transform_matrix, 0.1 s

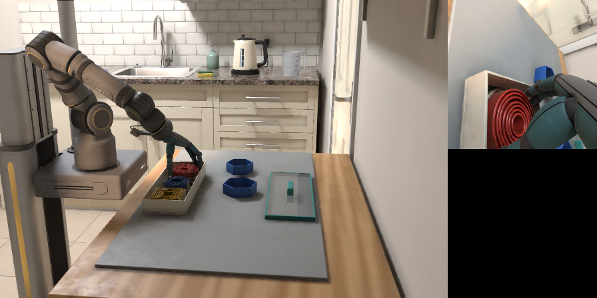R 378 -154 40, 19 -19 -96, 71 70 0, 76, tips 13 -4 104, 18 84 105, 3 84 106. Base. Camera 659 -1447 487, -12 95 -28, 99 12 -1
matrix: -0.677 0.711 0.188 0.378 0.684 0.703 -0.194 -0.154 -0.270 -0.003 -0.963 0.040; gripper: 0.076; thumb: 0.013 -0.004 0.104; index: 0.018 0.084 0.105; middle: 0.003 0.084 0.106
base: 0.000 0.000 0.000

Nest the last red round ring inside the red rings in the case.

matrix: -0.682 0.706 0.190 0.379 0.679 0.708 -0.193 -0.154 -0.271 -0.003 -0.963 0.040; gripper: 0.080; thumb: 0.013 -0.007 0.104; index: 0.018 0.086 0.104; middle: 0.003 0.087 0.106
